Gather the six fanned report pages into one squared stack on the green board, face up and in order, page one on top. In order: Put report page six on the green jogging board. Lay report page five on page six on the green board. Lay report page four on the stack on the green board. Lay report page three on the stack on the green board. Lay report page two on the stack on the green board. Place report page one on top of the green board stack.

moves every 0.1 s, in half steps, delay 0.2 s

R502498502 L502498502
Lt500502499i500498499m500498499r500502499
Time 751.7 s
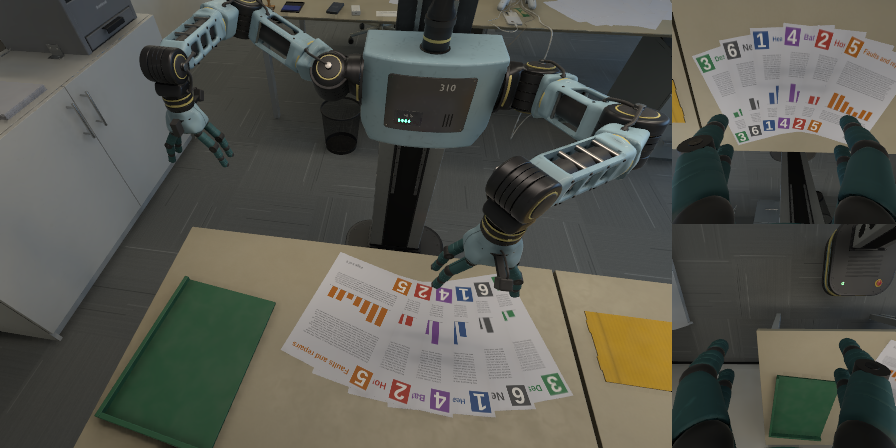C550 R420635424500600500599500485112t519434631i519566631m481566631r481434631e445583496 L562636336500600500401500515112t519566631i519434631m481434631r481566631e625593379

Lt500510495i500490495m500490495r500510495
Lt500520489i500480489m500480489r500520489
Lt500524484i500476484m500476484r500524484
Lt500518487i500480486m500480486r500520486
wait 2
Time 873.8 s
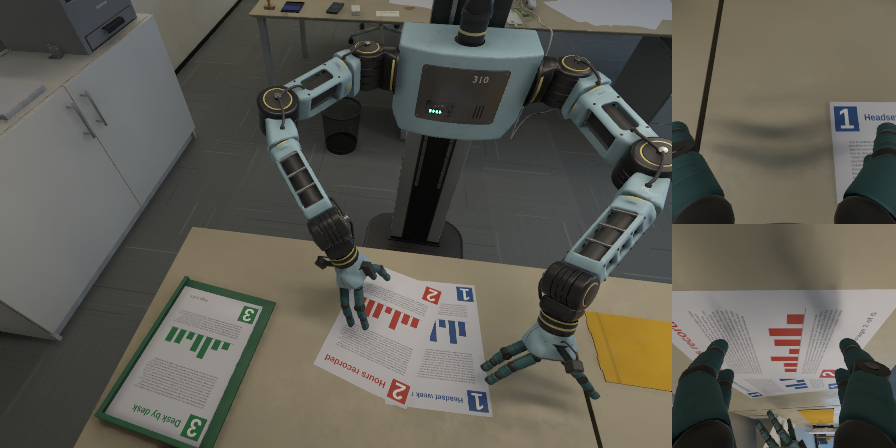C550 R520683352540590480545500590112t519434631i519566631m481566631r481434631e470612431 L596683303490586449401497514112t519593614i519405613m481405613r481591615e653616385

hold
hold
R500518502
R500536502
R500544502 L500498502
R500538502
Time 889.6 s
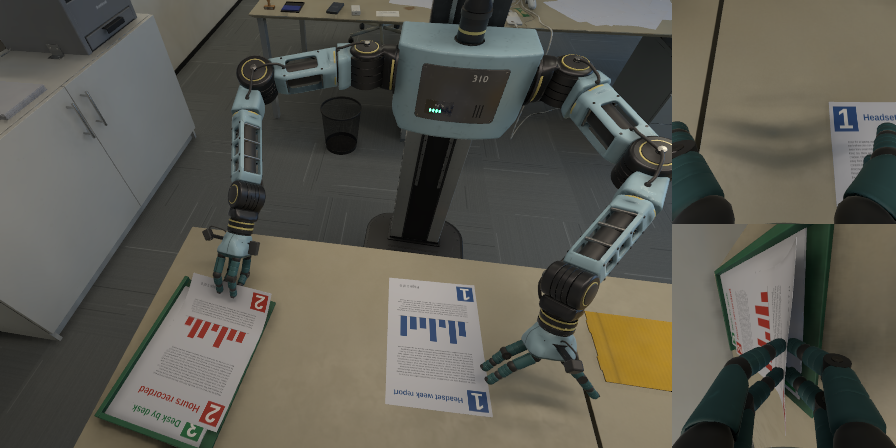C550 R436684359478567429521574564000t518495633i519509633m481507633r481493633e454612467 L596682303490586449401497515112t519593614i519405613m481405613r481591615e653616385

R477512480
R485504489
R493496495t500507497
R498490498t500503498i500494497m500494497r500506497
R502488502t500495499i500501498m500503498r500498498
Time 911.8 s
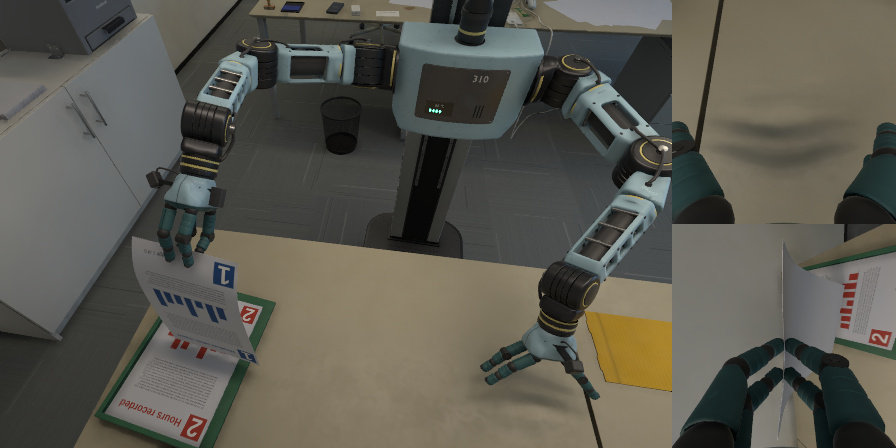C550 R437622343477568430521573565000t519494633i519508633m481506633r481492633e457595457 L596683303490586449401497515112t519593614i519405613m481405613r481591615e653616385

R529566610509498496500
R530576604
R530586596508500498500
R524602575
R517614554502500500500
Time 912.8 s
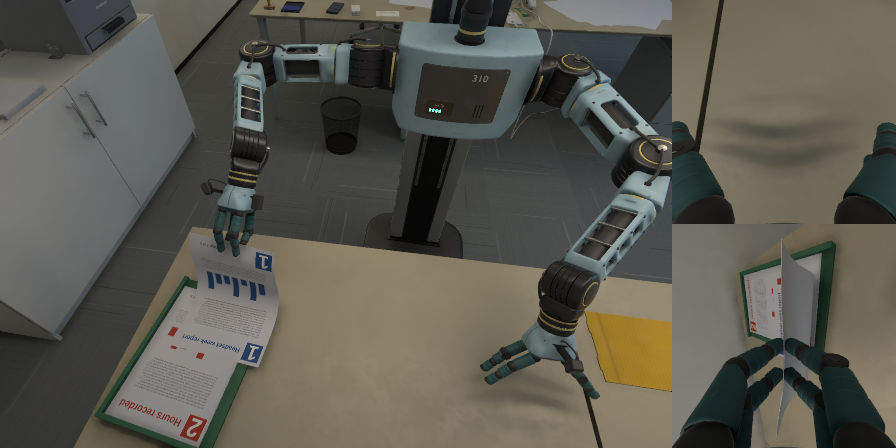C550 R443662369478571433522571567000t519494633i519508633m481506633r481492633e453609482 L596682303490586449401497515112t519593614i519405613m481405613r481591615e653616385

R477610466
R476590462492498502500
R479568466
R487540476
hold
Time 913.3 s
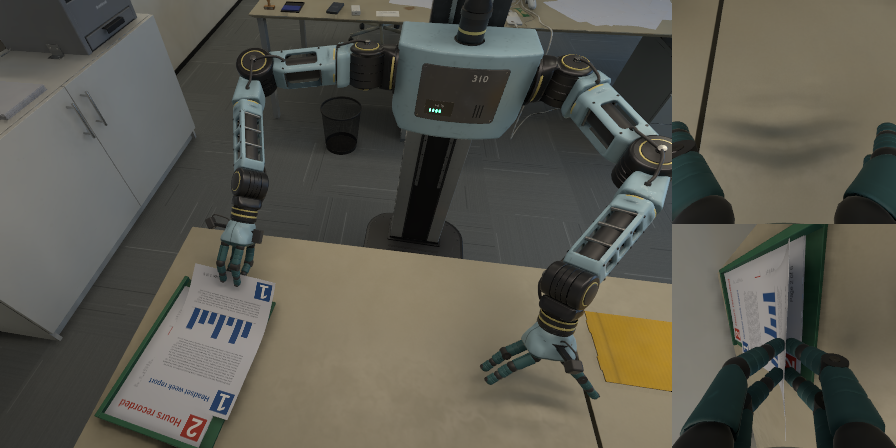C550 R439680363478567430520574564000t519494633i519508633m481506633r481492633e453610471 L596683303490586449401497515112t519593614i519405613m481405613r481591615e653616385

hold
hold
hold
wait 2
R500498502
R500498500
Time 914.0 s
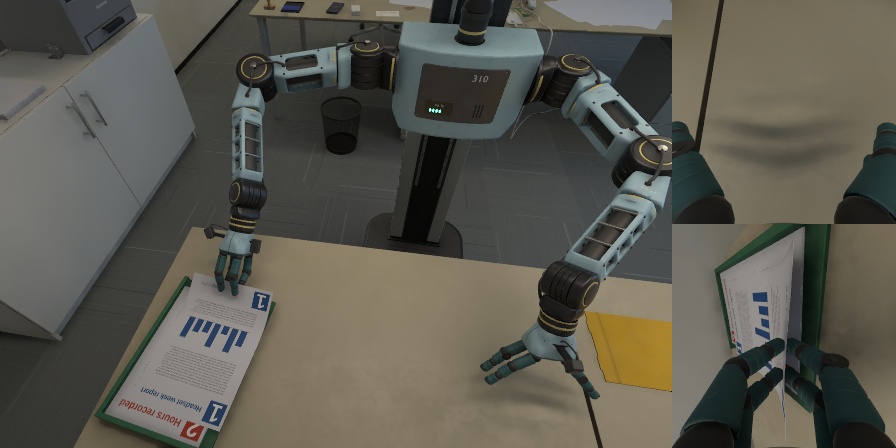C550 R437682361478567429520574564000t519494633i519508633m481506633r481492633e453611469 L596683303490586449401497515112t519593614i519405613m481405613r481591615e653616385

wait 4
R496502499
R488506492
R481512486e504496469
R474514481500502500500
R474514481
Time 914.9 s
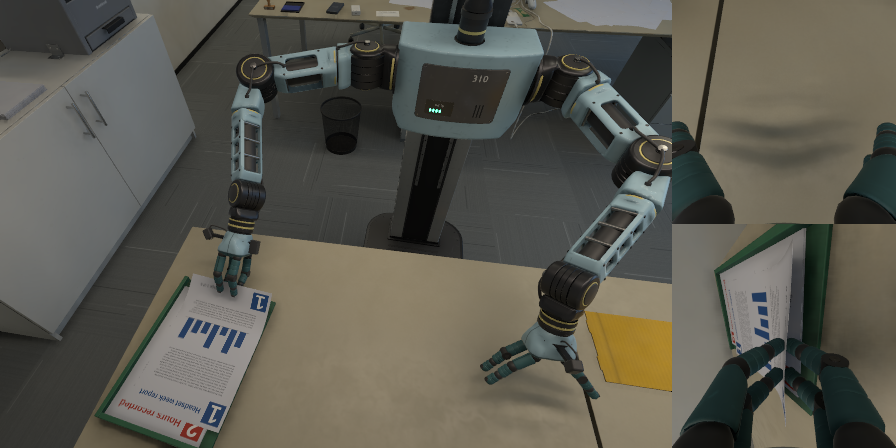C550 R436684360478567429520574564000t519494633i519508633m481506633r481492633e453611467 L596682303490586449401497515112t519593614i519405613m481405613r481591615e653616385

R476510485
hold
R493496497t500508497m500490496
R500490500t500503498i500494497m500495497r500506497
R500488502t500496498i500502498m500504498r500498498
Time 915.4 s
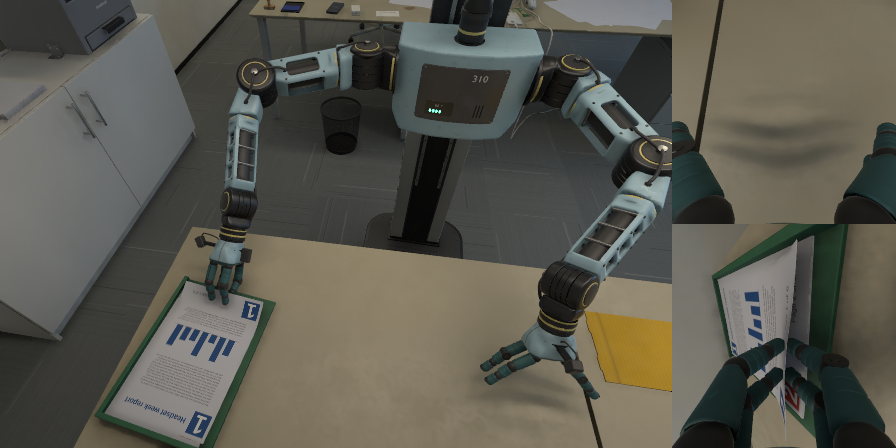C550 R432686357478567429521574564000t519494633i519508633m481506633r481492633e454611462 L596683303490586449401497515112t519593614i519405613m481405613r481591615e653616385

R503490505t500490498i500507498m500509498r500493498
R504492511t500490499i500508499m500510499r500491499
R510496527t500493500r500493500
R515496544m500504500
R519496559m500501500r500499500
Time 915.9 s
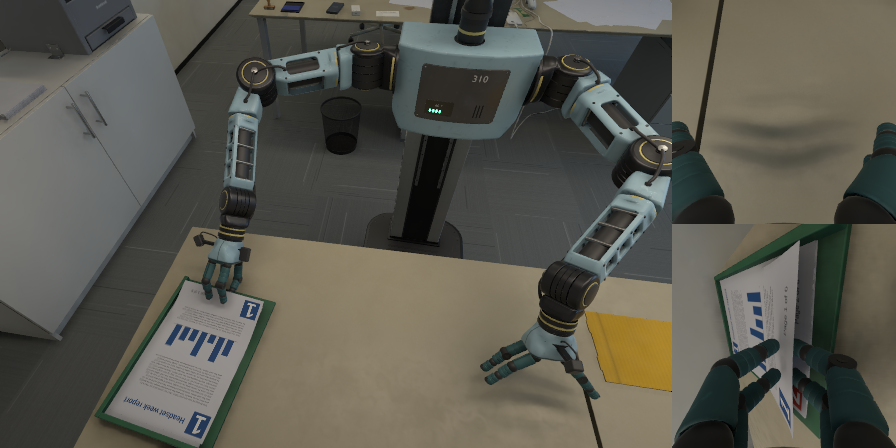C550 R432685357477567429521574564013t519485631i519514631m481514631r481486631e454611464 L596683303490586449401497514112t519593614i519405613m481405613r481591615e653616385

R522492567
R517482554506500499500
R506472529512498498500t500501500
R476470483518496496500
R447476440521496494500
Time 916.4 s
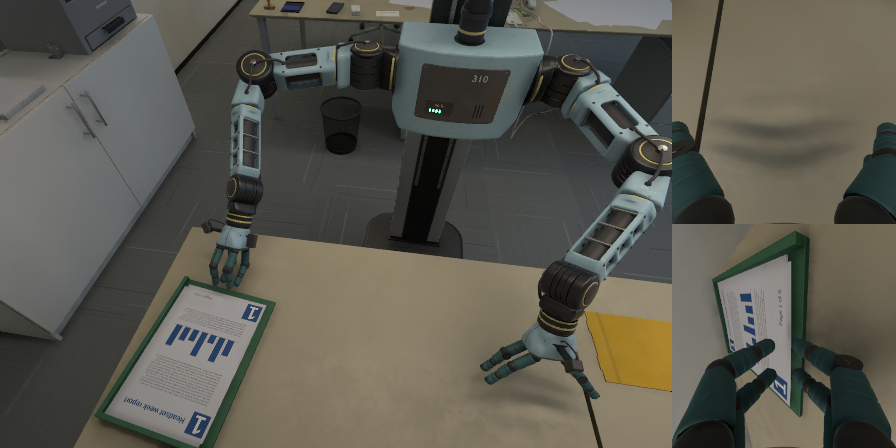C550 R435683368477568430521573565017t519483631i519516632m481516631r481484631e453611475 L596682304490586449401497515112t519593614i519405613m481405613r481591615e653616385

R441488414521496494500
R455498409519496494500e526492368
R476502434
R490498461
hold
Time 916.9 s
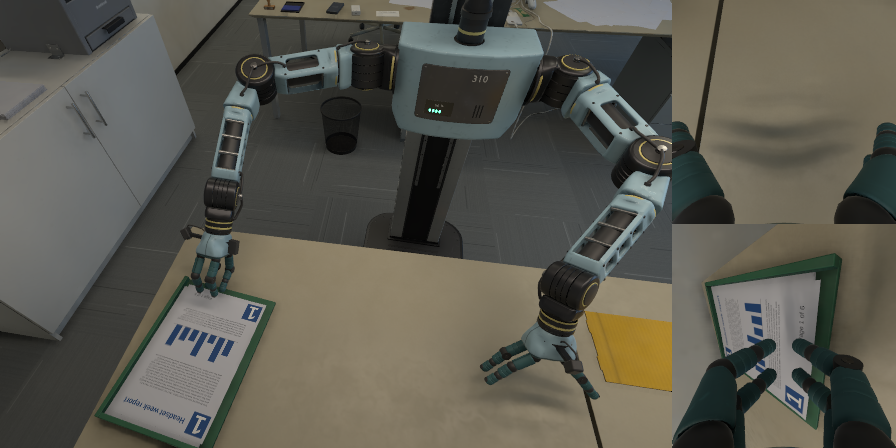C550 R426681356482578440522563575016t519484631i519516632m481516631r481484631e456609457 L596683303490586449401497515112t519593614i519405613m481405613r481591615e653616385

hold
R502498500
hold
hold
hold
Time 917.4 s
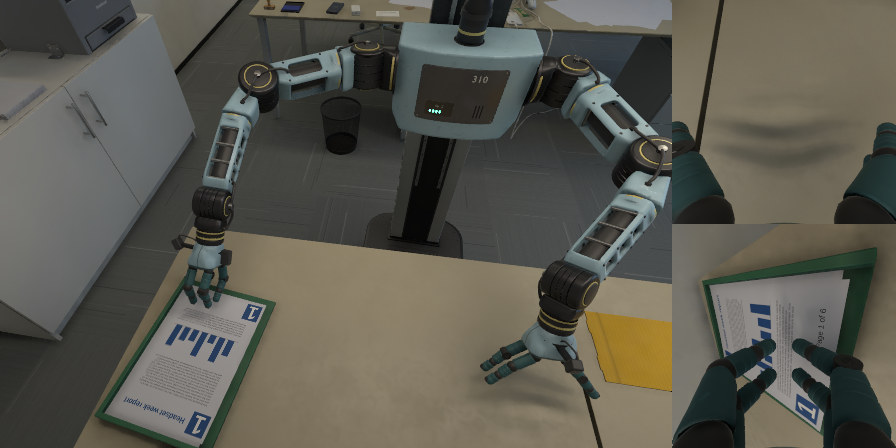C550 R425681353482579441522562576016t519484631i519516632m481516631r481484631e457609454 L596682303490586449401497515112t519593614i519405613m481405613r481591615e653616385

hold
R505498503
hold
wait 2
R505516503500502500500
R507534503500504500500
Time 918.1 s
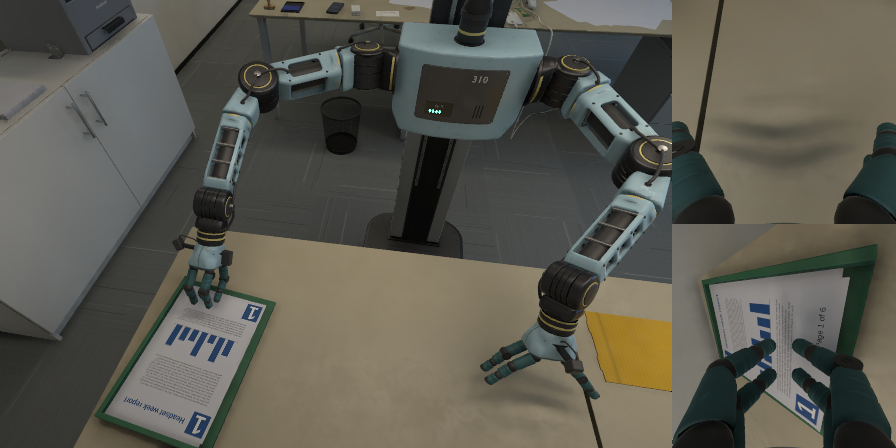C550 R425681353482579441522562575016t519484631i519516632m481516631r481484631e457609454 L596683303490586449401497515112t519593614i519405613m481405613r481591615e653616385

R507538503
R504528501
R498514502500502500500
R495504503500504500500
R488502502i500501500
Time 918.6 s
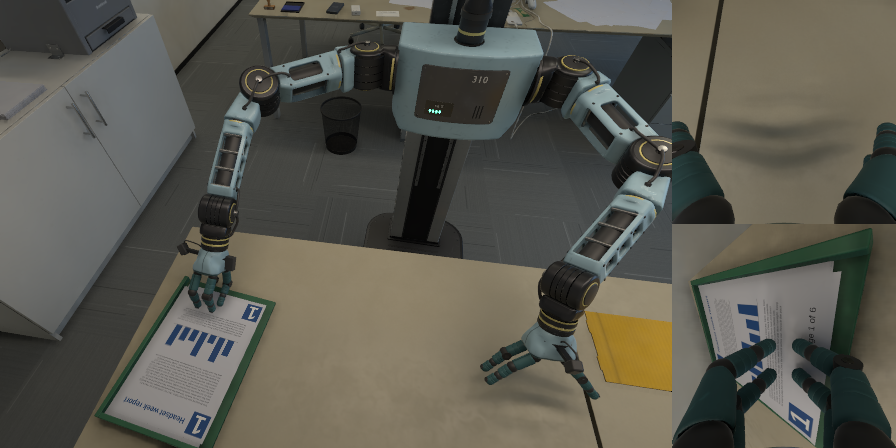C550 R425687353481579441524562575015t519484631i519515631m481515631r481484631e457611452 L596682303490586449401497515112t519593614i519405613m481405613r481591615e653616385

R486502501500504500500
R487500497500504500500i500502500
R492500489m500502500
R494498491
R498492492i500503501m500503501
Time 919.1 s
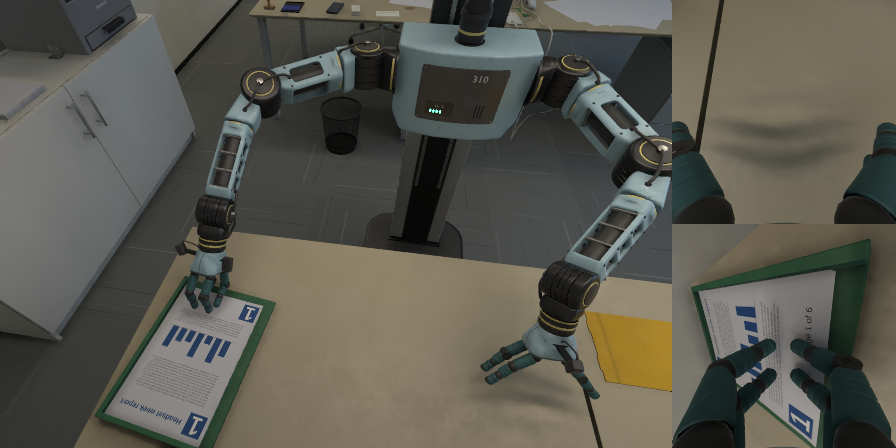C550 R423687353480579442526561575014t519484631i519515631m481515631r481484631e458611451 L596682303490586449401497515112t519593614i519405613m481405613r481591615e653616385

R500472498
R500450500
R502452502i500501500m500501500
Ri500499500m500499500
hold
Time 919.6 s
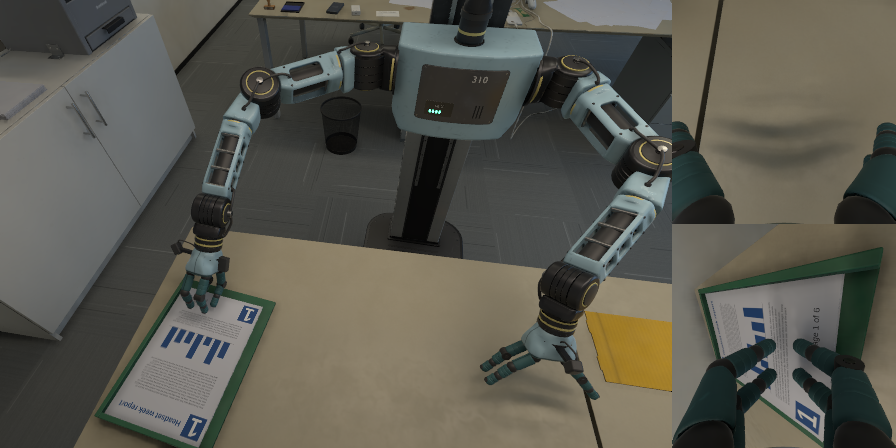C550 R422682352480579442526562575017t519484631i519517631m481517631r481484631e457610451 L596683303490586449401497515112t519593614i519405613m481405613r481591615e653616385

hold
hold
R502496502
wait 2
R504476509t500488500i500511500m500511500r500489500
R506454519t500476500i500523500m500523500r500477500
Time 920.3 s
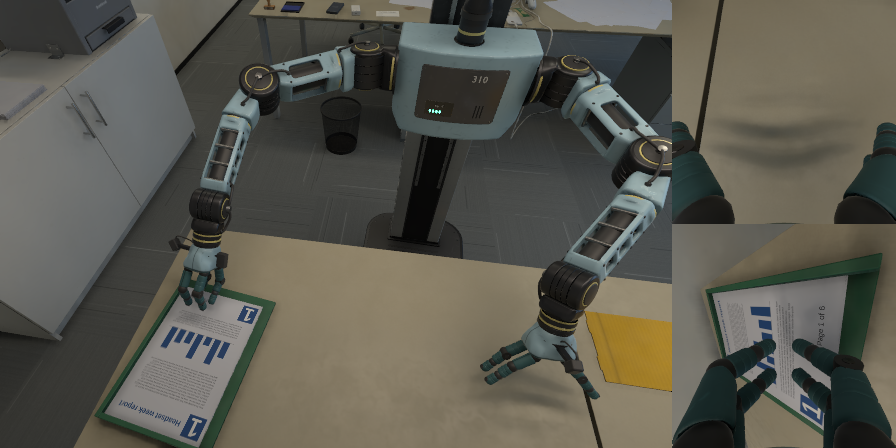C550 R423680352480579442526562575016t519484631i519516631m481516631r481484631e457609452 L596682303490586449401497515112t519593614i519405613m481405613r481591615e653616385

R510426537t500467500i500533500m500533500r500467500
R515410554t500464499i500538499m500538499r500462499
R525404570t500473499i500530499m500530499r500470499
R532408583i500519499m500519499r500481499
R537412590t500493500i500509499m500509499
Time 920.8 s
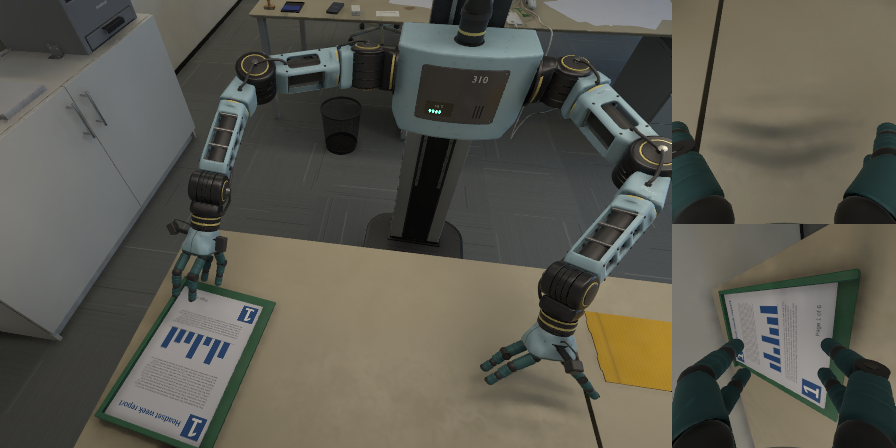C550 R424668359480579442526562574100t519441631i519557632m481557632r481443632e454605463 L596683303490586449401497515112t519593614i519405613m481405613r481591615e653616385

R540418594
R536428584t500499500
R531442569
R520462547
hold
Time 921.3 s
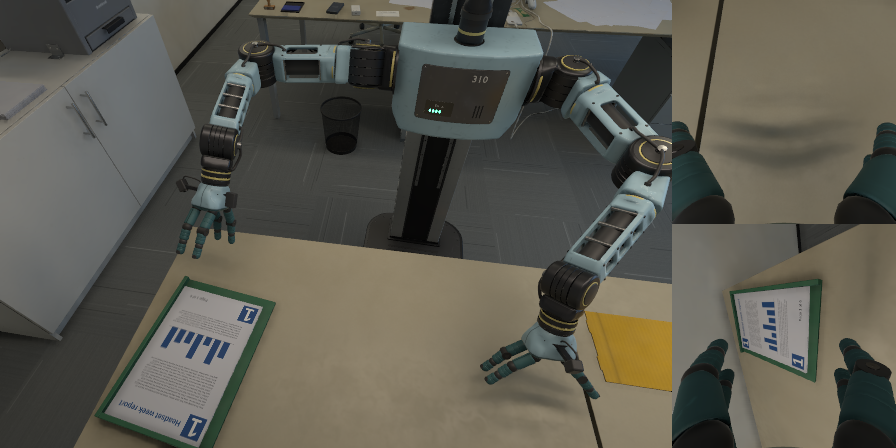C550 R431653375479578441526562574112t519434631i519566631m481566631r481434631e453609483 L596682303490586449401497515112t519593614i519405613m481405613r481591615e653616385

hold
hold
hold
hold
hold
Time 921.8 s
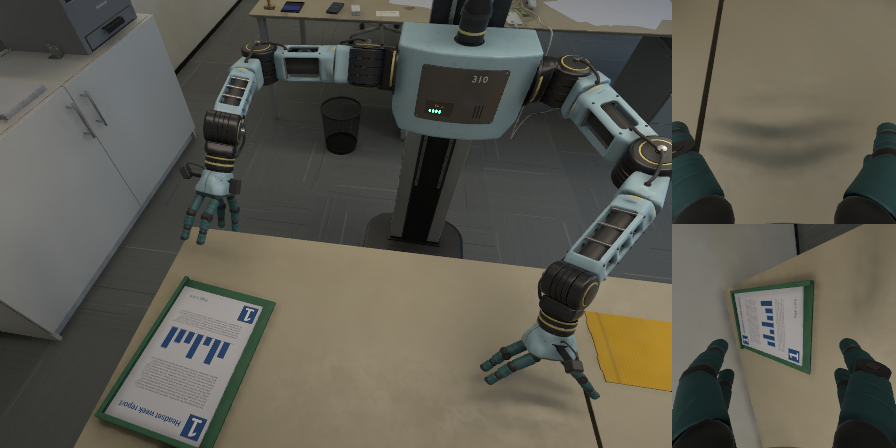C550 R432650378480579442526562574112t519434631i519566631m481566631r481434631e454610486 L596683303490586449401497515112t519593614i519405613m481405613r481591615e653616385

hold
hold
hold
hold
hold
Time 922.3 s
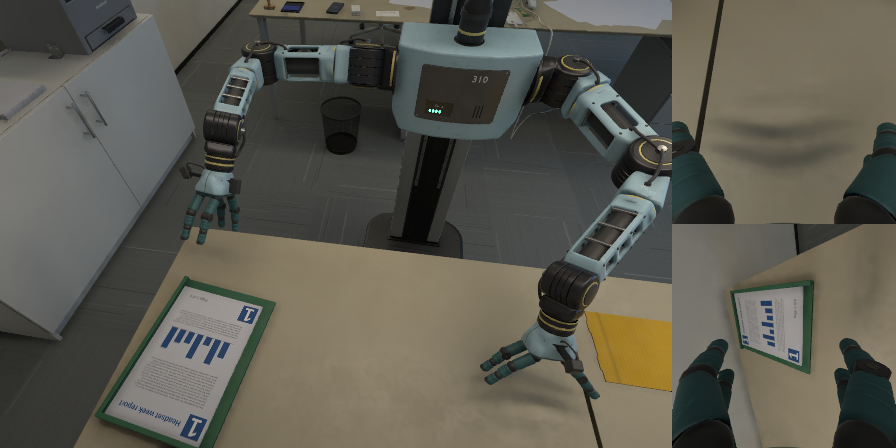C550 R432650378480579442526562574112t519434631i519566631m481566631r481434631e454610486 L596683303490586449401497515112t519593614i519405613m481405613r481591615e653616385

done
